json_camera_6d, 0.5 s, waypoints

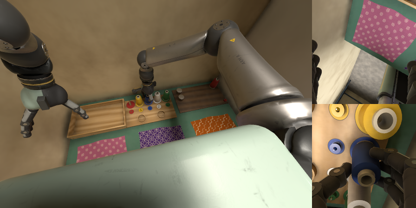R -55 -50 734, -3 48 88, -47 -78 41, 37, tips 0 -25 145, 23 17 145, 0 29 147, -23 18 145. L -336 59 362, -22 76 60, 82 -18 54, 126, tips 0 76 145, 23 -74 147, 0 -74 147, -23 -74 147. Base. Head -12 60. Camera 1491, 0 -50 -87
{"right": {"position": [-0.055, -0.050, 0.734], "rotation": [-0.880, 0.404, -0.248, -0.473, -0.779, 0.411], "gripper": 0.037, "thumb": [0.000, -0.025, 0.145], "index": [0.023, 0.017, 0.145], "middle": [0.000, 0.029, 0.147], "ring": [-0.023, 0.018, 0.145]}, "left": {"position": [-0.336, 0.059, 0.362], "rotation": [-0.523, -0.617, 0.588, 0.823, -0.185, 0.538], "gripper": 0.126, "thumb": [0.000, 0.076, 0.145], "index": [0.023, -0.074, 0.147], "middle": [0.000, -0.074, 0.147], "ring": [-0.023, -0.074, 0.147]}, "base": [0.000, 0.000, 0.000], "head": [-0.209, 1.046]}

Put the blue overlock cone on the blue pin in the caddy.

{"right": {"position": [-0.055, -0.049, 0.735], "rotation": [-0.881, 0.404, -0.248, -0.473, -0.779, 0.411], "gripper": 0.044, "thumb": [0.000, -0.030, 0.145], "index": [0.023, 0.022, 0.145], "middle": [0.000, 0.034, 0.147], "ring": [-0.023, 0.023, 0.145]}, "left": {"position": [-0.336, 0.059, 0.362], "rotation": [-0.523, -0.617, 0.588, 0.822, -0.184, 0.538], "gripper": 0.126, "thumb": [0.000, 0.076, 0.145], "index": [0.023, -0.074, 0.147], "middle": [0.000, -0.074, 0.147], "ring": [-0.023, -0.074, 0.147]}, "base": [0.000, 0.000, 0.000], "head": [-0.208, 1.045]}
